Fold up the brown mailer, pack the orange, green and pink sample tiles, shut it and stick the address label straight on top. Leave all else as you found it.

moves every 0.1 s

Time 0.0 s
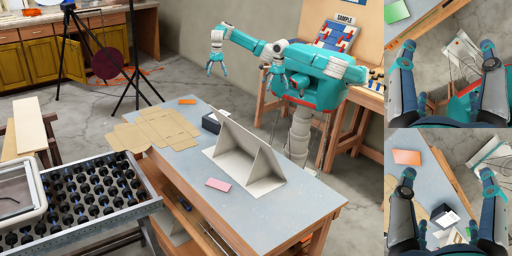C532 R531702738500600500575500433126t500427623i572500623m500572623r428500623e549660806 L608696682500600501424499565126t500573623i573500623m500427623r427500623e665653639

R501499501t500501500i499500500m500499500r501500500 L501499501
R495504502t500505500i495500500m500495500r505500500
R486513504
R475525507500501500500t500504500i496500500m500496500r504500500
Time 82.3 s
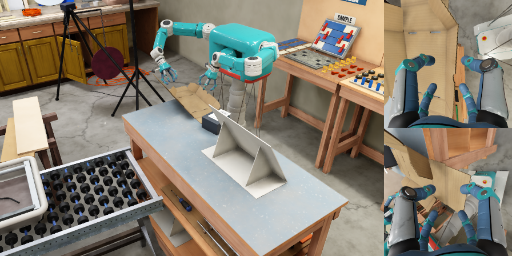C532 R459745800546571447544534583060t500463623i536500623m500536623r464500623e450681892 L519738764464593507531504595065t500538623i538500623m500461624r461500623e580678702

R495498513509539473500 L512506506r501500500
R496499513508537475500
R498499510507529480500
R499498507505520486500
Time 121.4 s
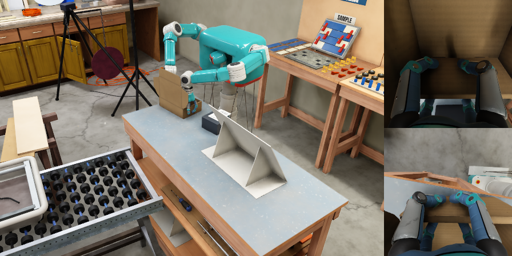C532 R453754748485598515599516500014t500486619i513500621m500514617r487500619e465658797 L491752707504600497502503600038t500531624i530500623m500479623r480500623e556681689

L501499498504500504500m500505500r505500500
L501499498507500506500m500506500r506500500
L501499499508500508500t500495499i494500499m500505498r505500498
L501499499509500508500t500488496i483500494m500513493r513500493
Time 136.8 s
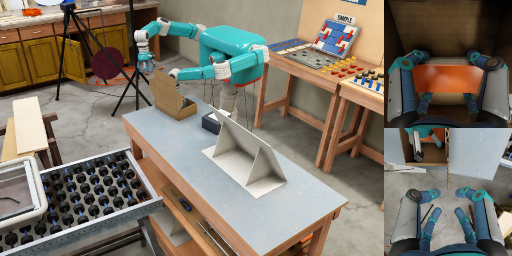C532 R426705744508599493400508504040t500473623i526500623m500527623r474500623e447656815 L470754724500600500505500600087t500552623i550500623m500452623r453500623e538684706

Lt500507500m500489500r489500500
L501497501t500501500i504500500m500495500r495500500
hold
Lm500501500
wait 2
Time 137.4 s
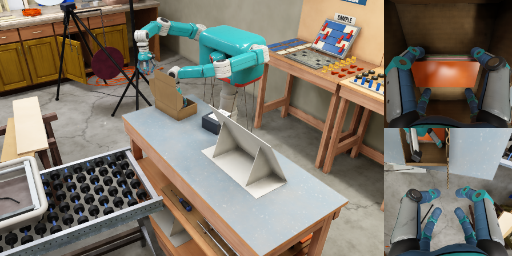C532 R426705744508599493400508504040t500473623i526500623m500527623r474500623e447656815 L470752725500600500505500600101t500557623i558500623m500443623r443500623e538683706

L501499501
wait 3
L507475498t500492500i491500500m500508500r508500500
L513451494t500489500i487500500m500512500r512500500
L519443488501500500500i487500500m500512500r512500500
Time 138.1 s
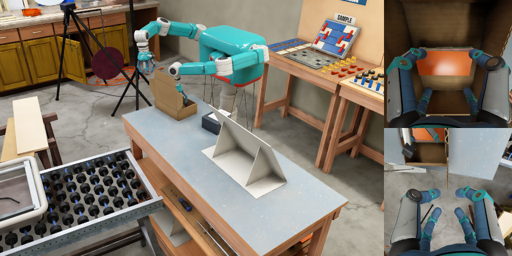C532 R426705744508599493400508504040t500473623i526500623m500527623r474500623e447656815 L472742723500600500505500600090t500551624i551500623m500448623r448500623e541677702

L524449483502499501500t500493500i488500500m500512500r512500500
L528457474502499501500i488500500m500512500r512500500
L532463468502499501500t500496500i488500500m500512500r512500500
L535468464503499502500t500495500i488500500m500512500r512500500
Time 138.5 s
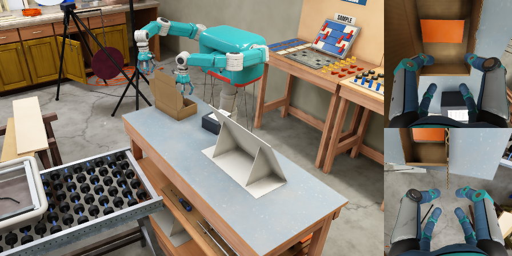C532 R426705744508599493400508504040t500473623i526500623m500527623r474500623e447656815 L484723713498600502504498600069t500544624i538500623m500462623r462500623e555666691

L535470462503499502500t500489500i489500500m500512500r512500500
L529470459503499502500t500488500i495500500m500505500r505500500
L519471457503500502500t500487500i495500500m500505500r505500500
L497474457502500501500t500496499i494500499m500506499r506500499
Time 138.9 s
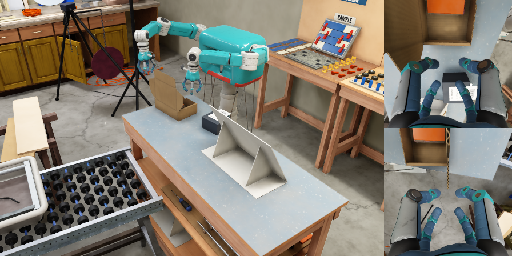C532 R426704744508599493400508504040t500473623i526500623m500527623r474500623e447656815 L496711695494600507503493600048t500532624i529500623m500471623r471500623e571662684

L478477460t500491496i483500494m500518494r518500494
L472483470500500500500t500495499i496500499m500505499r505500499
L477488481t500488497i489500496m500511496r511500496
L488494491t500502501i505500502m500495502r495500502
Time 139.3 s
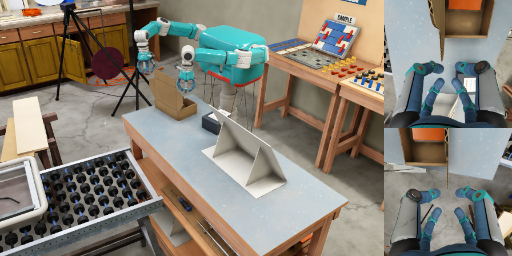C532 R426705744508599493400508504040t500473623i526500623m500527623r474500623e447656815 L487704682494599509503492600029t500524622i519500620m500481621r481500621e561662689

Lt500503502i508500503m500492503r492500503
Li509500503r491500503
L501498500t500502501
R501499500t500504500i496500500m500496500r504500500 L500499501t500496500i497500500m500504500r504500500
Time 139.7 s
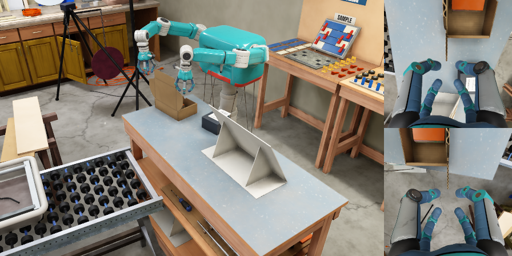C532 R426705744508599493400508504040t500473623i526500623m500527623r474500623e447656815 L485703681494599508503492600039t500526623i525500623m500475623r475500623e559661690

R505503497i495500500m500495500r505500500 L497503504t500495500i496500500r505500500
R508509494t500504500r505500500 L494509508t500495500
R509512493t500504500i495500500m500495500r505500500 L493512509t500495500i496500500m500505500r505500500
R509512494t500504500i495500500m500495500r505500500 L493512509t500495500i496500500m500505500r505500500
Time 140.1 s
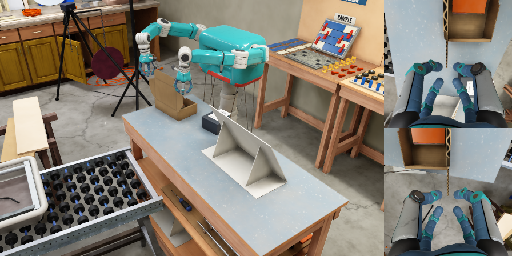C532 R428708742508599493400508504031t500478623i522500623m500522623r479500623e448658814 L483707683493599508503492600028t500521623i521500623m500480623r480500623e557663690

R509512495t500504500i495500500m500495500r505500500 L494513508t500495500i496500500m500505500r505500500
R507512495t500504500i495500500m500495500r506500500 L495513507t500495500i496500500m500505500r505500500
R505510496t500504500i495500500m500495500r506500500 L497511505t500495500i496500500m500505500r505500500
R503508498t500504500i495500500m500495500r506500500 L498507504t500495500i496500500m500505500r505500500
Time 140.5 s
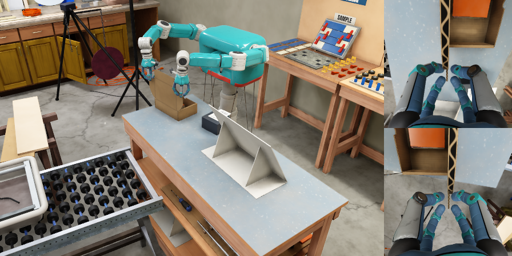C532 R431714739508599493400508504020t500483623i516500623m500516623r485500624e448661812 L481713686494599508503492600016t500515623i517500623m500485623r485500623e555666691

R502503500t500504501i495500500m500495500r506500500 L500503503t500495500i496500500m500506500r505500500
Rt500504501i495500500m500495500r506500500 Lt500495500i495500500m500506500r506500500
Rt500505500i494500500m500494500r506500500 Lt500495500i495500500m500506500r506500500
Rt500506500i494500500m500494500r507500500 Lt500495500i495500500m500501499r506500500
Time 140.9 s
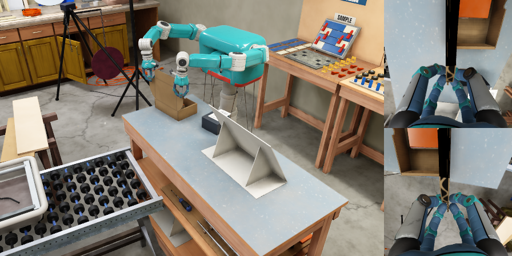C532 R432715739508599493400508504010t500488624i511500624m500511624r490500624e448661812 L480714686493599508503492600007t500510624i512500623m500490624r490500624e555667691

Rt500506500i494500500m500494500r501500499 Lt500500499i495500500r501500499
Rt500506499i499500499m500499499 Lt500499499i498500499m500503498r503500498
Rt500504497i492500495m500492495r510500494 Lt500494497i493500496m500511495r509500495
Rt500508494i486500491m500486491r517500491 Lt500489495i488500493m500517492r515500492
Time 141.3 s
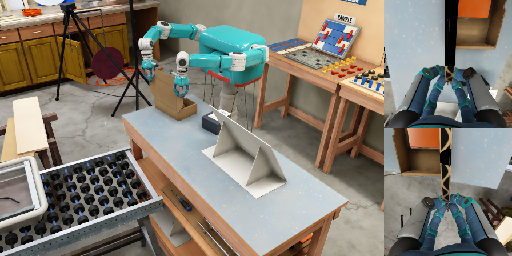C532 R432715739508599493400508504005t500491624i510500624m500510624r491500624e448661812 L480714686493599508503492600006t500509623i510500623m500490624r491500624e555667691

Rt500511492i481500488m500480488r521500488 Lt500487493i484500490m500520489r519500489
Ri482500489m500482489r519500489
Lm500518489
Rt500510494
Li486500492
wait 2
R504498502499507501500e498493505 L502498502500495500500
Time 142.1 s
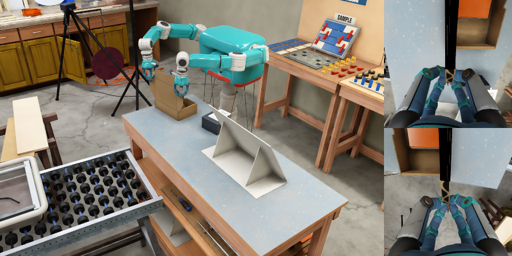C532 R432715739508599493400508505003t500492623i508500623m500508623r493500623e448661812 L480714686494599508502492600003t500507623i509500622m500492623r493500623e555667691

R506498504499515501500 L504498504500487501500
R511498508498524502500 L508498509498478503500e515492492
R514498510496530503500 L511499513497471504500e521490490
R517499510495532503500 L511499516497468505500e521491491
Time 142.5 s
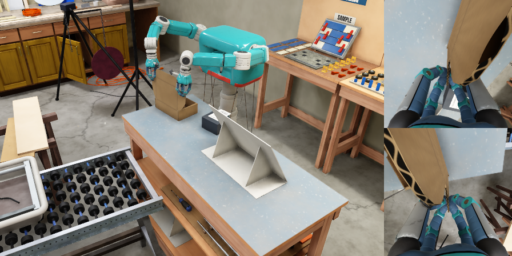C532 R436715742500599487409506541003t500492623i508500623m500508623r493500623e445655819 L484714690488599501468495595003t500508623i508500622m500491624r493500623e561664688

R517500508495533503500 L510500517498467506500e516489494
R517500506494534502500 L508501516499467507500e512491496
R517501504494534501500 L506501516499467507500
R517502503493533501500 L504502517499467507500
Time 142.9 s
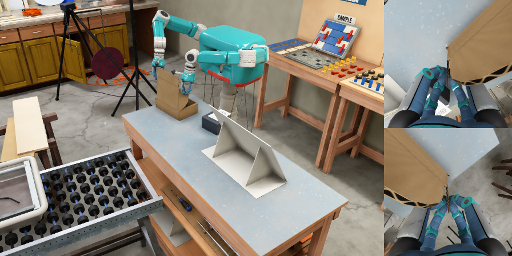C532 R442716744490598481439508579003t500492623i508500623m500508623r493500623e445648825 L487715696480598491428492569003t500507623i509500622m500492623r493500623e567660686

R517503502492533502500 L504503518499467508500
R517504501490533502500e513481497 L503504518499467510500
R517505500490533501500 L502505517500467511500
R516505499489533500500 L500505516501467511500
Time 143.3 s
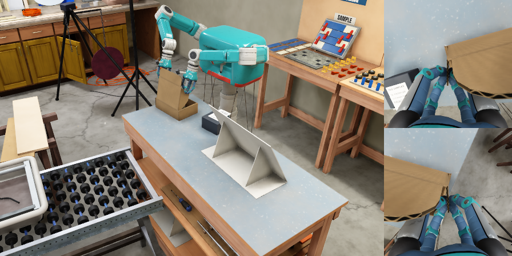C532 R449718745477594476482520596003t500492623i508500623m500508623r493500623e450640824 L488717703474594479406480527003t500507623i509500622m500492623r493500623e568657686

R515506499488531501500 L500505515500470512500
R514509503486522506500 L504509515496479514500m499518490
R514513508485512511500i484501490r517501490 L509513515491489516500
R514514510486505513500 L511514513489495515500m499517490
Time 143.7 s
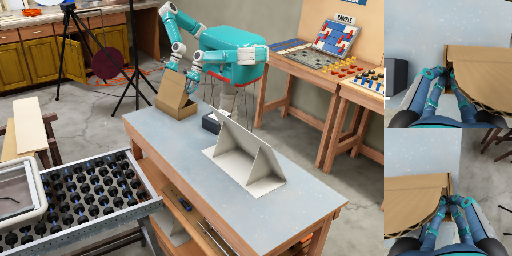C532 R455722747460585465504540592003t500492623i508500623m500508623r493500623e457634821 L490721709462585463408461505003t500507623i509500622m500492624r493500623e567657687

R511514509488502512500 L510514511489498514500m499518490
R509514508489500511500 L509514509490500513500m499518490e494510500
R508514507489500511500 L509514508490501512500m499518490e492511501
R506511506491498511500 L507511506490502509500m499518489
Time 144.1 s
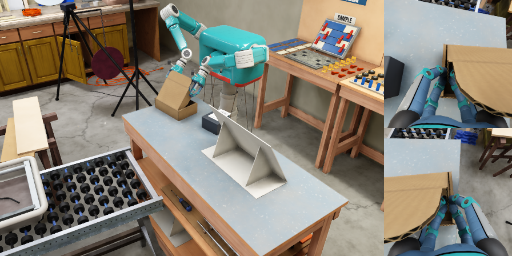C532 R459728750447570453496554584003t500492623i508500623m500508623r493500623e460635815 L493727712447570451417446512002t500507623i509500622m500492624r493500623e564661687

R504509505495496510500 L506508504491504505500m499518489
R502504503498497506500 L504504502494503503500m499518489
L502501501498501501500m498517489
R501499500 Lm498518489
Lm498517489
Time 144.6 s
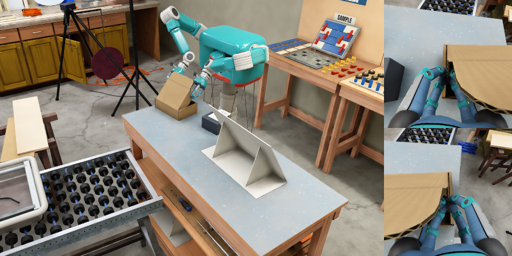C532 R459730751443565449489556582003t500492623i508500623m500508623r493500623e460638812 L495729712444564448419444519002t500507623i509500622m500492624r493500623e563664687

Rt500508495i487501493m500486492r513501493 Lm498517490
R500498501t500503499i496500498m500495498r505500498 Lm498517490
R500498502t500499500i501500500m500501500r499500500 Lm498517490
R500498503t500498500i502500500m500502500r498500500 Lm498517490
R500497504t500497499i503500499m500503499r497500499 Lm498517490
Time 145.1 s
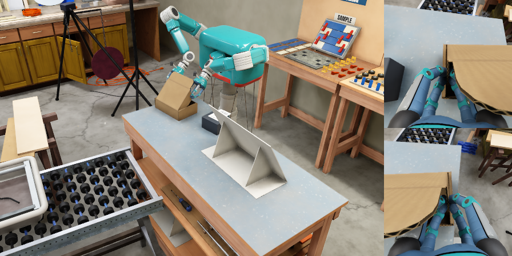C532 R459730751443565449489556582007t500490623i510500624m500510624r491500624e460638812 L494729712444564448419444519002t500507623i509500622m500492624r493500623e563664687

R506493509t500496499i504500499m500504499r496500499e504493502 Lm498517490
R512490514t500487500i512500500m500512499r485500499e507489503 Lt499488493m498517490
R516491517t500481500i516500501m500516500r481500499e507491502 Lt499488493m498518490
R515493518t500486500m500513500r485500500e504494502 Lt499488493m498518490
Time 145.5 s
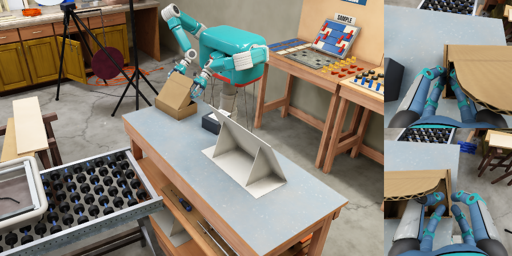C532 R463727757443565449489556582027t500479623i518500623m500519623r481500623e462635814 L494729713444564448419444519003t500508623i508500622m500492624r493500623e563664687

R505496519t500494500i508500500r492500500e498496506 Lt499488493m498518490
R492498519t500501500r498500500e492498512 L500499500t499488493i487501492m498518489
R482499521e486499519 Lt499488493i487501492m498518489
R479498521e484499523 Lt499488493i487501492m498518489r517501490
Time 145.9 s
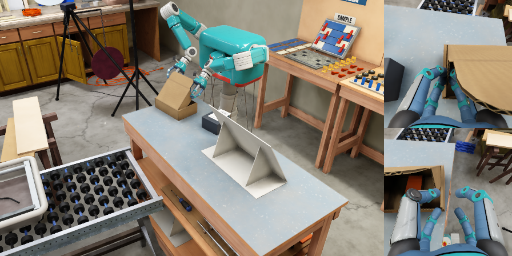C532 R461726765443565449489556582040t500473623i526500623m500527623r473500623e459633819 L494729713444565448419444519003t500508623i508500622m500492624r493500623e563664687

R486499514e489500516 Lt499488493i487501492m498518489r517501490
R495499505 Lt499488493i487501492m498518489r517501490
Lt499488493i487501492m498518489
Lt499488492i487501492m498518489r517501489
